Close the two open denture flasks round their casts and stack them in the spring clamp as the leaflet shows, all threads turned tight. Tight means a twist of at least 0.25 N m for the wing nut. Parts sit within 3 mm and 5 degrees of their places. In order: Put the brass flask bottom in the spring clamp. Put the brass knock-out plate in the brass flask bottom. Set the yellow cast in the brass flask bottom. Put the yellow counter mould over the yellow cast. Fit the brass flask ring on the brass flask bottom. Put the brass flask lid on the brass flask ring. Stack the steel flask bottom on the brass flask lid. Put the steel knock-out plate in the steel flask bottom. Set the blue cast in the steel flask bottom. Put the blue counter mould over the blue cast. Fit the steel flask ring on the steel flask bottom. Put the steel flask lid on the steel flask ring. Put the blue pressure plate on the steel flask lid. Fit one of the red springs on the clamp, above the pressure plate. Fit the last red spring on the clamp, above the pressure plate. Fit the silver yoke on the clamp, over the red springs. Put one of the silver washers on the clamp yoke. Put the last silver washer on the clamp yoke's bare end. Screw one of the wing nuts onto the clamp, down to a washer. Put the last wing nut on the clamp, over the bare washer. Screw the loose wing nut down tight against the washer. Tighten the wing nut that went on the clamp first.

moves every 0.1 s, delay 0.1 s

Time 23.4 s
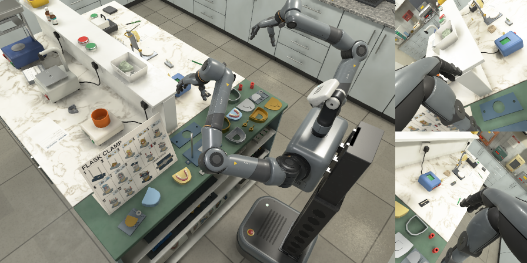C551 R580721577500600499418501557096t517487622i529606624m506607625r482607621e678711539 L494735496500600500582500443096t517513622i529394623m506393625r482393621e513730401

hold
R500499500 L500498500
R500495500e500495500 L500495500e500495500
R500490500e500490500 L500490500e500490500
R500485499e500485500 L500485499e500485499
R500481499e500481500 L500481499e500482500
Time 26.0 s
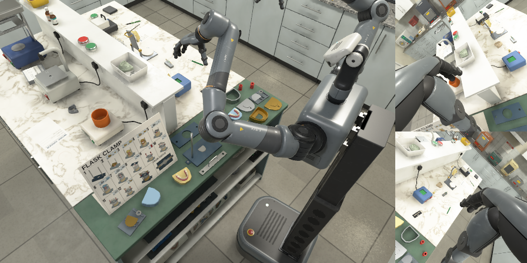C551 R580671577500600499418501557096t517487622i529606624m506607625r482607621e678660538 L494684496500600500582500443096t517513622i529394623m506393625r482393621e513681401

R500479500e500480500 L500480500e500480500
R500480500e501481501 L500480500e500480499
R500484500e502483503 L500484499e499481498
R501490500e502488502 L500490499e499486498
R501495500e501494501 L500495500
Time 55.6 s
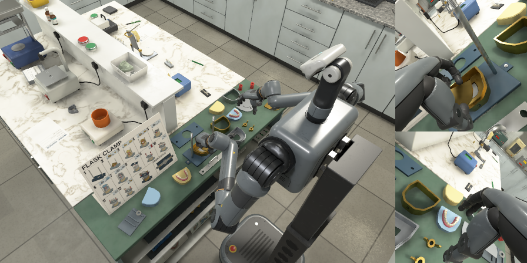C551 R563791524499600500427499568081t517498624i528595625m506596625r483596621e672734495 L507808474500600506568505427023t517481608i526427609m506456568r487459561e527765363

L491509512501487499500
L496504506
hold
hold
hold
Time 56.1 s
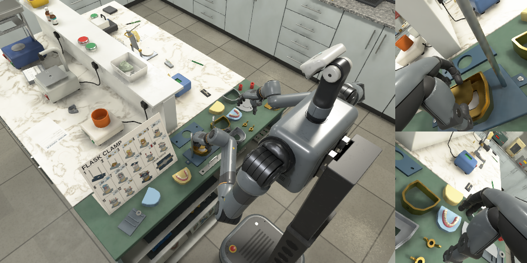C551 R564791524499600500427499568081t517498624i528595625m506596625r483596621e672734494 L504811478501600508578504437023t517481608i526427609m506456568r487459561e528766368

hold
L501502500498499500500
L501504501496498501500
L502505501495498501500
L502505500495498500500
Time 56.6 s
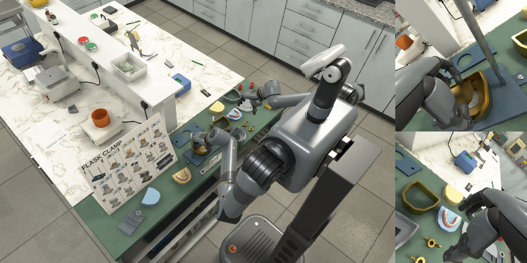C551 R564791524499600500427499568081t517498624i528595625m506596625r483596621e672734494 L504812478500600504579503439023t517481608i526427609m506456568r487459561e529766371

L502504500
L501501500499499500500t500497500i500504499m500500501
Lt500499500i500501500
Lt500501500i500499500m500500499
Lt500501500i500498500m500500499
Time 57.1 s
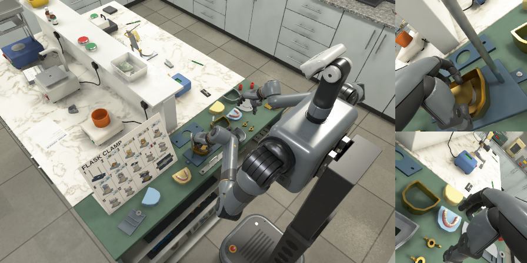C551 R564791524499600500427499568081t517498624i528595625m506596625r483596621e672734494 L505813478500600500580500440023t517481608i526427610m506456569r487459561e529766372

Lt500502500i500497500
Lt500504500i500496500m500500503r500500502
Lm500500505r500501504
Lm500500505r500501504
Lm500500504
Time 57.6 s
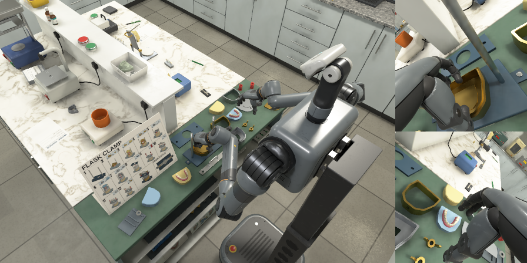C551 R564791524499600500427499568081t517498624i528595625m506596625r483596621e672734494 L505813478500600500580500440029t517485608i527423610m506456572r487460564e529766372

Lm500500502
L500500500r500500501
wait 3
L500498500t500501500
L500490500
L500482500
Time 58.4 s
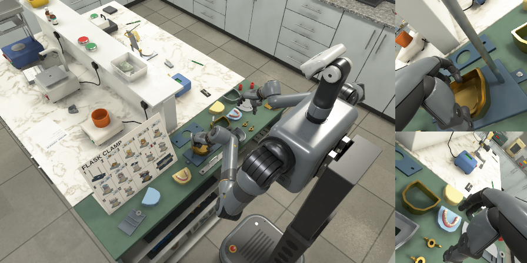C551 R564791524499600500427499568081t517498624i528595625m506596625r483596621e672734494 L505812478500600500580500440030t517486608i527422610m506456574r487460566e529766372

L500479500
L500481500
L500489500
L500496500m500500501
hold
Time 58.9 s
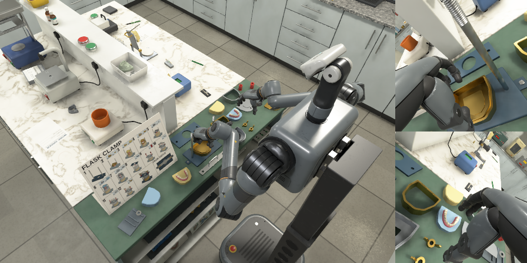C551 R564791524499600500427499568081t517498624i528595625m506596625r483596621e672734494 L505804478500600500580500440030t517486608i527422610m506456574r487460566e529766373

hold
Lt500499500i500499500
Lt514492504i501493502m500500505r500500502
Lt537474502i503469505m500489531r500501515
Lt550452491i505452499m500446549r499475547
Lt539435474i505451490m500403529r494424547
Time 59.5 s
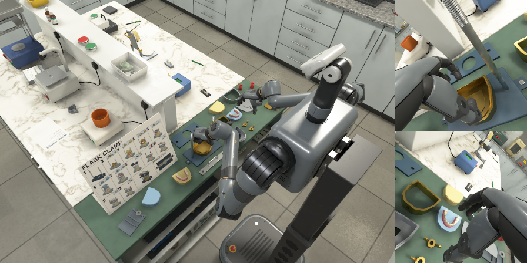C551 R564791524499600500427499568081t517498624i528595625m506596625r483596621e672734494 L505804478500600500580500440028t552465611i529394615m506446607r487460585e529766373

Lt507433463i503468486m500402496r492402519
Li502482486m500439476r492417484
Lt487479487i501494495m500487491r497469485
Lt492497500i500502502m500507505r499493494
Lt495508510i499512511m500549521r503527516
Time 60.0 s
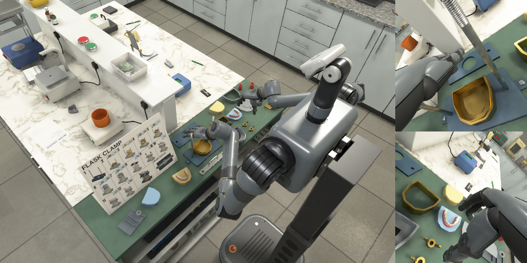C551 R564791524499600500427499568081t517498624i528595625m506596625r483596621e672734494 L505804478500600500580500440026t561400576i533360600m506355609r479363604e529766373

Lt489515516i497524518m500593498r507577509
Lt480519516i498520514m500595459r508598471
Lt480516513i498519511m500560443r505573445
Lt485510504i499509504m500518459r501527447
Li499506503
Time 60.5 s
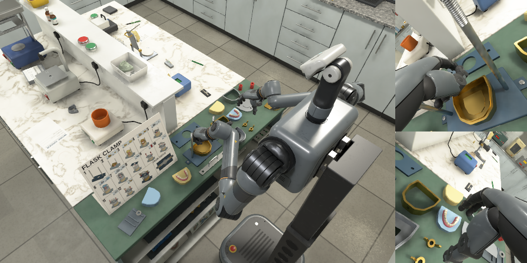C551 R564791524499600500427499568081t517498624i528595625m506596625r483596621e672734494 L505804478500600500580500440000t539421595i530388620m506460572r487464568e529766373

Lt497502499m500500493r500499492
L500500498500501500500m500499495r500500497
L503502488499503499500
L508505476498505497500
L511506467497507496500
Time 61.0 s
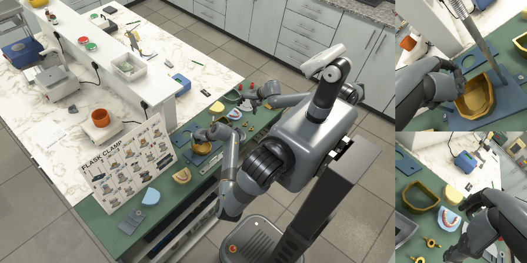C551 R564791524499600500427499568081t517498624i528595625m506596625r483596621e672734494 L507805473502600499578498437000t536423594i530390621m506459565r487463559e529766368

L511506464496508495500e498495466
L509508469497506496500
L506511478498504497500
L502514488498502498500
L500515494
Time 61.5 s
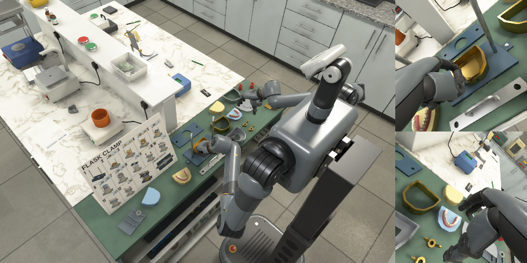C551 R564791524499600500427499568081t517498624i528595625m506596625r483596621e672734494 L511810459507600494571491430000t536423594i530390621m506459565r487463559e530764354

L500513498
L500509499
L499505501
L499503502
L499500504
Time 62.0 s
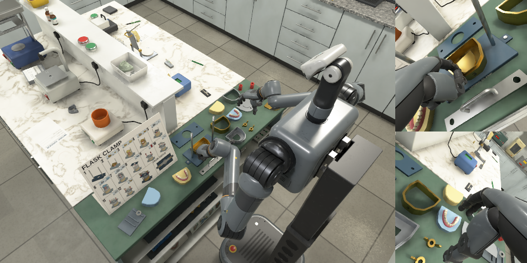C551 R564791524499600500427499568081t517498624i528595625m506596625r483596621e671734494 L510814459507600494571491430000t536423594i530390621m506459565r487463559e530764354

L500495505
L500483508500500500500
L499473512501501501500
L495477524503501503500
L491487535504500505500e491502529
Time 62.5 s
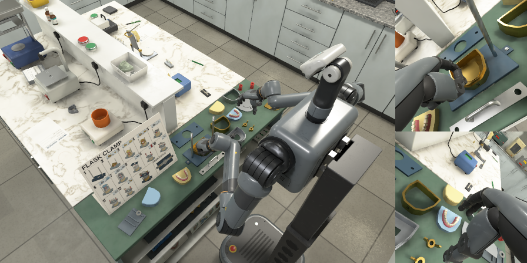C551 R564791524499600500427499568081t517498624i528595625m506596625r483596621e672734494 L510806465505600496570493429000t536423594i530390621m506459565r487463559e529765360

L491493536504499505500e491501528
L493495528504500504500
L496497514
hold
hold
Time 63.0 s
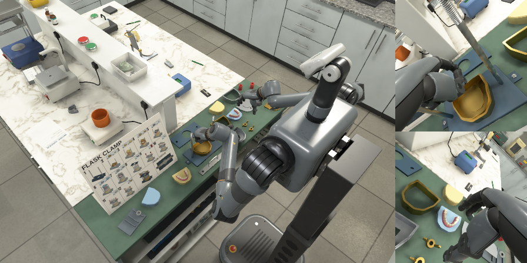C551 R564791524499600500427499568081t517498624i528595625m506596625r483596621e672734494 L506803477499600500571501429000t536423594i530390621m506459565r487463559e526765369

L500500499
hold
Lt499507508m500501504r500500501
Lt496527523i500502502m500499524r501503514
Lt491562531i500503502m500474552r500490545
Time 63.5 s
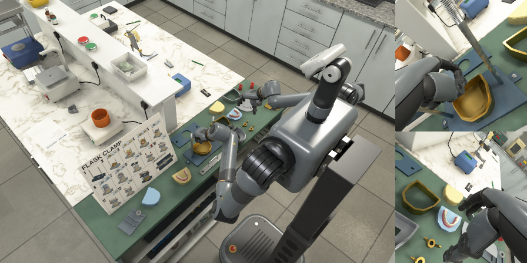C551 R563791524499600500427499568081t517498624i528595625m506596625r483596621e672734494 L506803477499600501571501429000t535430603i530390621m506461571r487464562e526765369

Lt485573522i500504502m500441554r497453560
Lt485562507m500442535r495435547
Lt489539496m500460510r495440519
Lm500479500r497468500
Lr499486498
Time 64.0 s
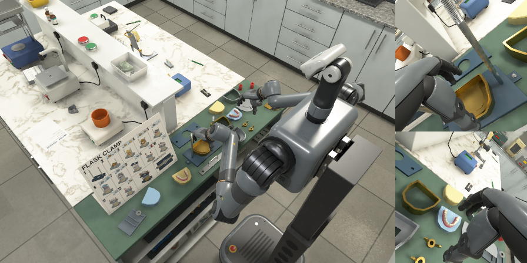C551 R564791524499600500427499568081t517498624i528595625m506596625r483596621e672734494 L506803477499600501571501429096t518510623i529393623m506399625r483399622e526765369

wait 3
Lt500501500
hold
hold
L502500498t500499500i500502501m500501500
L509500491t500494502i499512502m500506500r501506500
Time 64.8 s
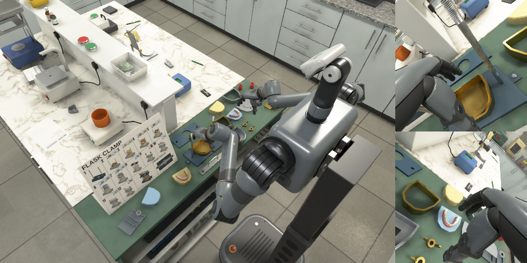C551 R564791524499600500427499568081t517498624i528595625m506596625r483596621e672734494 L507803477499600501571501429096t517513622i529394623m506393625r482393621e526765369

L518500481500501500500t500489502i498517502m500512500r501512500
L525500470500502500500t500485502m500511500
L525500461500503500500t500486501i499510500m500511500r501510499
L509500456500504500500t499490500i500503500m500511500r501510499
L490500454500504500500t499492500i500503500m500511500r501510500e493483452
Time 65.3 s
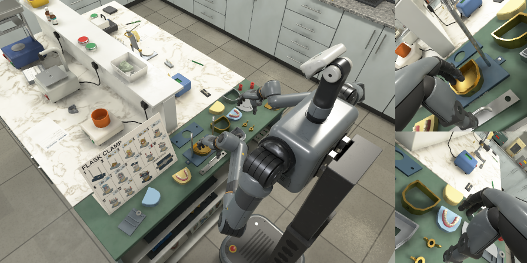C551 R564791524499600500427499568081t517498624i528595625m506596625r483596621e672734494 L516803460499600501568502426068t517495624i527413625m506409625r483409621e531763351

L474501457500504499500t500498499i500503499m500505499r500505500
L466501461499504499500t500498500m500503500r500504500
L463501464499503500500t500499500i500502500m500501500
L462502468500503500500t500494500i500503500m500503500
L460503477500503500500t500500499i500501500m500501500
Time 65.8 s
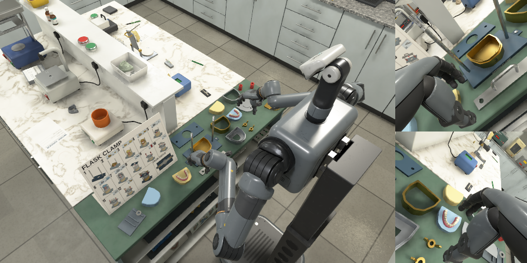C551 R563791524499600500427499568081t517498624i528595625m506596625r483596621e672734495 L499804440500600501563501422058t517491624i527416625m506416625r484416621e524750330

L459505487500503500500t500497500i500503500m500502500e479481492
L464506498t500502500i500499500m500499500e480489502
L473506505500501500500
L486504505
hold
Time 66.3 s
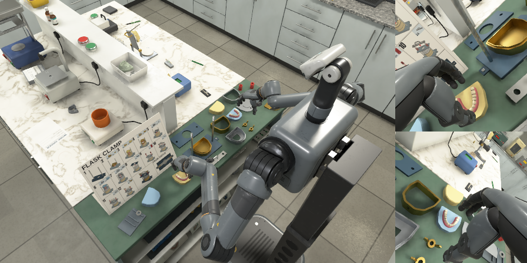C551 R563791524499600500427499568081t517498624i528595625m506596625r483596621e672734494 L483807438500600501560501420057t517490624i527417625m506416625r484416621e515745330

hold
hold
L500500500
hold
hold
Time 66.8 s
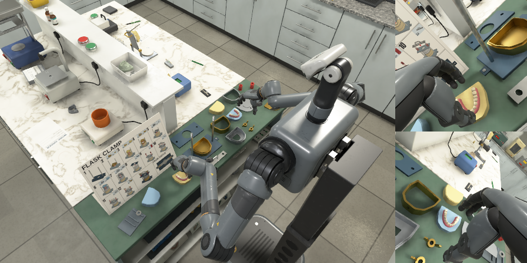C551 R563791524499600500427499568081t517498624i528595625m506596625r483596621e672734494 L483807438500600501560501420058t517490624i527417625m506416625r484416621e516745330

L500501501
hold
hold
hold
L500507499
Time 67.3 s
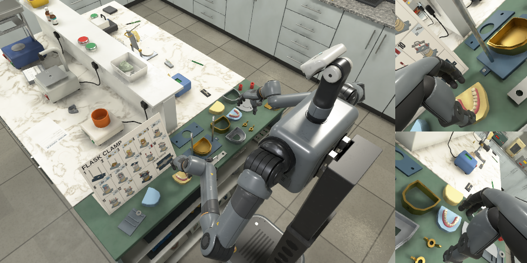C551 R564791524499600500427499568081t517498624i528595625m506596625r483596621e672734494 L483807438500600501560501420058t517490624i527417625m506416625r484416621e516745330

L500515499499500501500
L500517500
L499514501
L500509500
hold
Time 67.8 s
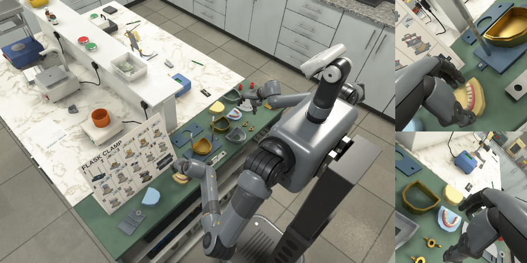C551 R564791524499600500427499568081t517498624i528595625m506596625r483596621e672734494 L483814438499600500560501420058t517490624i527417625m506416625r484416621e517748332

hold
Lt500498500i500503500m500503500r500503500
Lt500492500i499505500m500508500r501508500
Lt500490500m500510500r500505500
Lt500496500i500499500m500505500r500505500
Lt500495500i500502500m500500499r500501500
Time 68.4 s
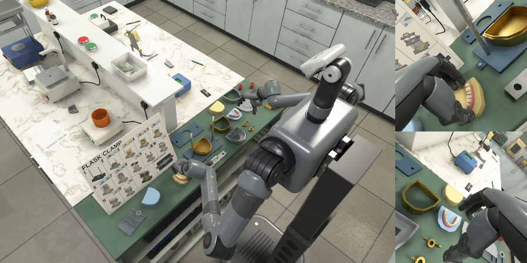C551 R564791524499600500427499568081t517498624i528595625m506596625r483596621e672734494 L483814438499600500560501420051t517488624i527420625m506420625r485421621e518748332

Lt501485498i499508499m500503499r500502500
Lt502476495i499514498m500506498r500503500
Lt502475495m500507498
Lt502474495i499515498m500509498
Lr500504499
hold
Lt501474495
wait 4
L500499499
hold
hold
hold
L501486500
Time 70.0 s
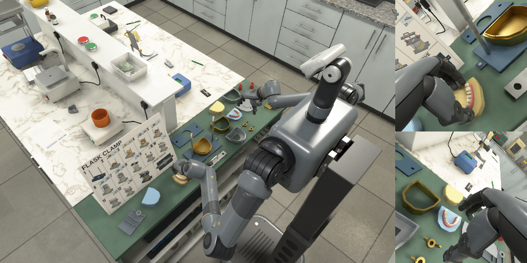C551 R563791524499600500427499568081t517498624i528595625m506596625r483596621e672734494 L483814438499600500560501420048t516486624i526421625m506421624r485421621e518748332

L505472499
L516464495
L528464494500498500500
L538471503500497500500
L543480517500497500500e510517513
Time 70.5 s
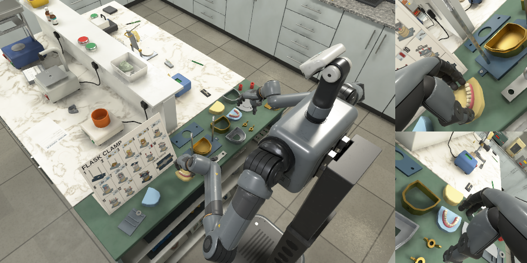C551 R563791524499600500427499568081t517498624i528595625m506596625r483596621e671734494 L491799436499600501561501421048t516486624i526421625m506421624r485421621e520746327

L543489530500497500500e508526528
L540495537500497500500e509530538
L537499540500497499500e511529543
L534500541500497499500e511525547
L523502544500497500500e507521551
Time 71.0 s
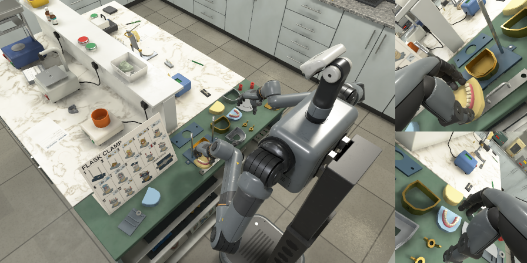C551 R563791524499600500427499568081t517498624i528595625m506596625r483596621e671734495 L512795453499600501566501425048t516486624i526421625m506421624r485421621e525760347

L510504547500496500500e503515552
L491507545500497500500e496508546
L476508539500498500500e491502537
L472508529501498500500e490499527
L478505519501498500500
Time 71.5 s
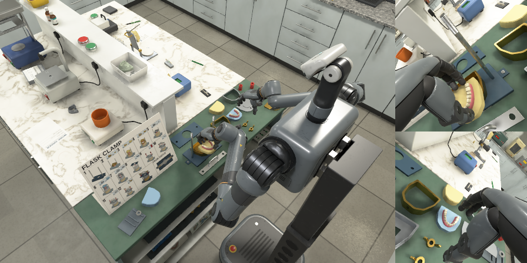C551 R564791524499600500427499568081t517498624i528595625m506596625r483596621e672734494 L511799476499600499570500429048t516486624i526421625m506421624r485421621e523764370

L488502509
Lt503474495
hold
hold
hold
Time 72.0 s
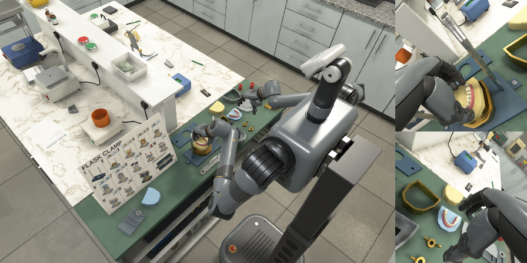C551 R564791524499600500427499568081t517498624i528595625m506596625r483596621e672734494 L507800480499600500571501430048t517486624i526421625m506421624r485421621e522764372

R500500500 L499502500
L500504500
L500505500500499500500
L500505500
L500505500
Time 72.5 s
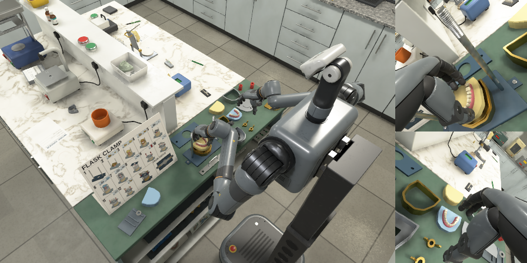C551 R564791524499600500427499568081t517498624i528595625m506596625r483596621e672734494 L506802480499600500572501430048t517486624i526421625m506421624r485421621e523764372

L500504500
L500504500
L500504500
L500504499
L500504499
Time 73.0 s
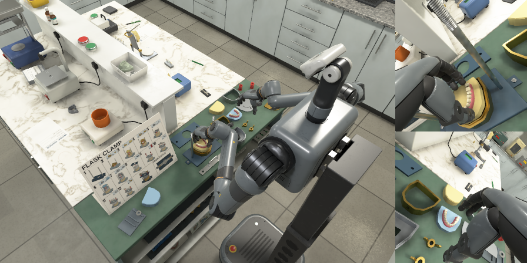C551 R564791524499600500427499568081t517498624i528595625m506596625r483596621e672734494 L506805480499600500572501430048t517486624i526421625m506421624r485421621e523764372

L500505500
L500505500
L500504500
L501504500
L501504500
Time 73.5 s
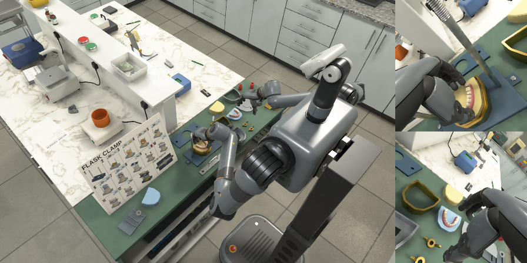C551 R564791524499600500427499568081t517498624i528595625m506596625r483596621e672734494 L506807480499600500572501430048t517486624i526421625m506421624r485421621e524764372

L500504499
L500504499
hold
hold
R491505506499499500500 L500502500t501482497i499510499m500506499r500502500
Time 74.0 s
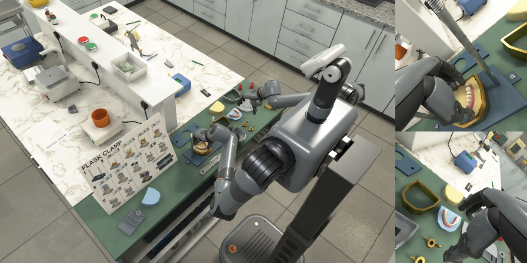C551 R564791524499600500427499568081t517498624i528595625m506596625r483596621e672734494 L506809480499600500572501430048t517486624i526421625m506421624r485421621e524764372

R482510513499498500500 Lt500495500i500503500m500502500r500501500
R474514519500497500500 L500503500t500501500i500499500m500499500r500499500
R468517523500496500500 Lt500502500i500499500m500499500r500499500
R465518525500496500500e464511515 Lt500502500i500498500m500498500r500498500
R465518525500496500500e462509514 L501500499t500503500i500498500m500498500r500497500
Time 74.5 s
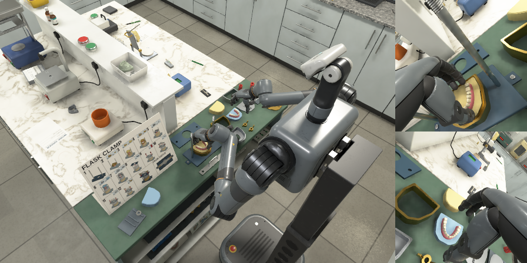C551 R551798533500600499423500564081t517498624i528595625m506596625r483596621e657740501 L506809481499600500572501430051t517487624i527420625m506419625r484420621e524764372

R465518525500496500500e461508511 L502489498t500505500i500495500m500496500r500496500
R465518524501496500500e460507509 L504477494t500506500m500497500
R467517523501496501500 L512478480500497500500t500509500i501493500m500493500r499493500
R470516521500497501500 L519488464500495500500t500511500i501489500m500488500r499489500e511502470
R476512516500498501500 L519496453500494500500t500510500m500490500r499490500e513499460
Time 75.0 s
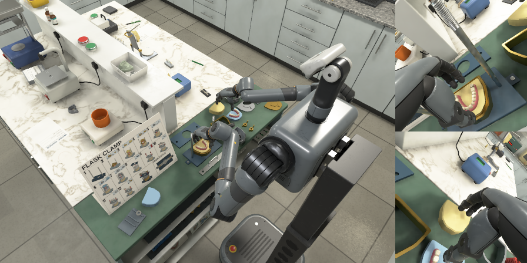C551 R533808546501600499419501558081t517498624i528595625m506596625r483596621e636743506 L510802475499600500573501432065t517494624i527413625m506413625r484413621e526765365

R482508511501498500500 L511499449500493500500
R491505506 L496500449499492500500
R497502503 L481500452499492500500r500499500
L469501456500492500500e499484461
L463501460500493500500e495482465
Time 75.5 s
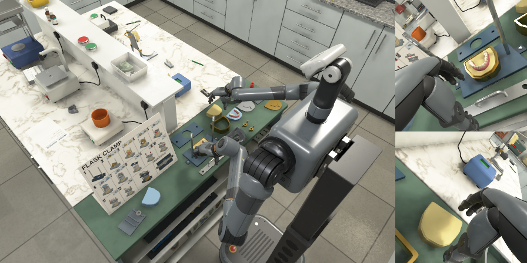C551 R526811550501600500417501556081t517498624i528595625m506596625r483596621e629743506 L508801449499600500582501443081t516503624i528405625m506405625r483405621e530759341

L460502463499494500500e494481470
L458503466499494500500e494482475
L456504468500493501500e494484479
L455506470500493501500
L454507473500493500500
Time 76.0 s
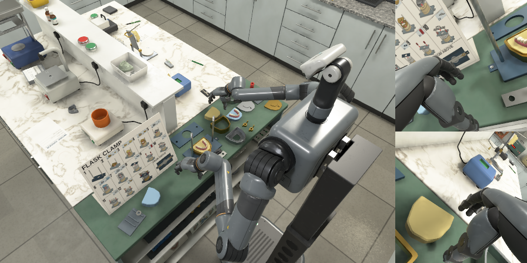C551 R526811550501600500417501556081t517498624i528595625m506596625r483596621e629743506 L486803430499600500588501453081t516503624i528405625m506405625r483405621e527750328

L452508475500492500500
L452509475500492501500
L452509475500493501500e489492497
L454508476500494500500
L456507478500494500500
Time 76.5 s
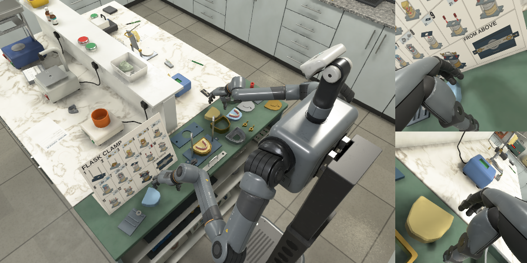C551 R526811550501600500417501556081t517498624i528595625m506596625r483596621e629743506 L460808416500600500594501465081t516503624i528405625m506405625r483405621e522746326

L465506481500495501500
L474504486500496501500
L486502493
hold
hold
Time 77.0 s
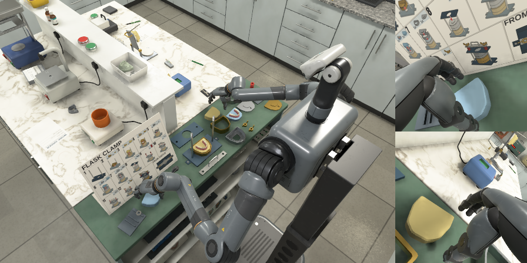C551 R526811550501600500417501556081t517498624i528595625m506596625r483596621e629743506 L446810409500600500596500472081t516503624i528405625m506405625r483405621e519745327

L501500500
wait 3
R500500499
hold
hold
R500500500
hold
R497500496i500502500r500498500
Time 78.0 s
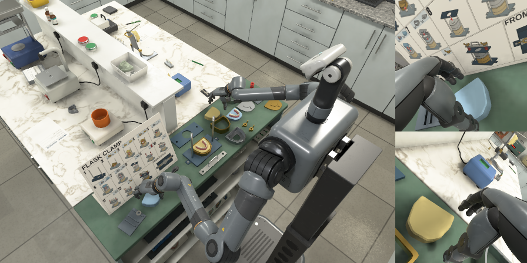C551 R526811550501600500417501556081t517498624i528595625m506596625r483596621e629743506 L446810409499600500596501472081t516503624i528405625m506405625r483405621e520745327

R493499489500499501500t500508501i500497500m500498500
R490498483500498501500t500502500i500499500
R488498479500497500500t500506501i500498500
R487498478t500516500i500492501m500495500
R489498482501498500500t500501500i500501500m500499500
